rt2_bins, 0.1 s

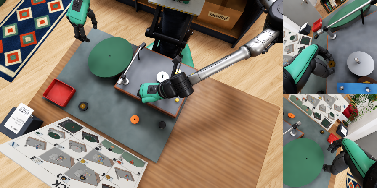R 442 -231 1050, 0 0 -100, 100 -8 0, 50, tips 15 14 124, 24 79 125, 6 79 125, -10 40 66, -22 39 60. L 559 74 915, 1 -1 -100, -26 96 -1, 19, tips 14 -27 124, 23 -60 125, 6 -61 126, -10 -43 56, -22 -41 51. Base. Camera 745 163 1588, -25 -18 -95, -40 92 -6

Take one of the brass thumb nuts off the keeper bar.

0 128 128 128 128 128 128 122 128 128 128 128 128 128 128 128 128 128 128 128 128 128 128 128 128 128 128 128 128 200 128 128 128 128 127 128 128 127 128 128 128 128 128 128 128 128 128 128
